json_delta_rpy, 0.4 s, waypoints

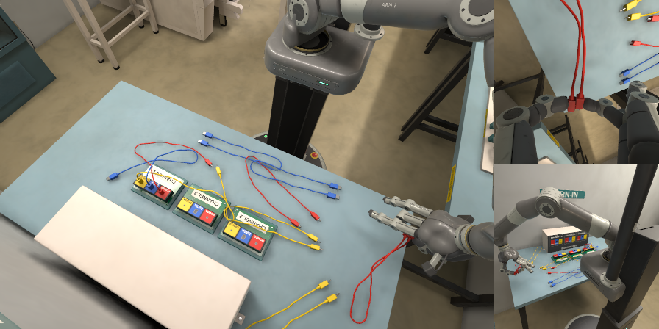R 418 461 120, -24 -21 -95, -31 -91 28, 21, tips 0 -25 158, 30 101 174, 0 19 160, -30 95 176. Base. Camera 778 136 839, -44 -20 -87, -43 90 1

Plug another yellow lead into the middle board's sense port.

{"arm": {"position": {"x": -32.8, "y": 27.7, "z": 8.7}, "rotation": {"roll": 2.5, "pitch": -0.2, "yaw": -4.1}, "grip": 0.04, "thumb": {"thumb_x": 0.0, "thumb_y": 4.7, "thumb_z": -1.6}, "index": {"index_x": 0.0, "index_y": 5.1, "index_z": -3.4}, "middle": {"middle_x": 0.0, "middle_y": -8.4, "middle_z": -3.7}, "ring": {"ring_x": 0.0, "ring_y": 0.4, "ring_z": -0.4}}, "base": {"forward": 0.0, "left": 0.0, "turn_left": -0.1}}
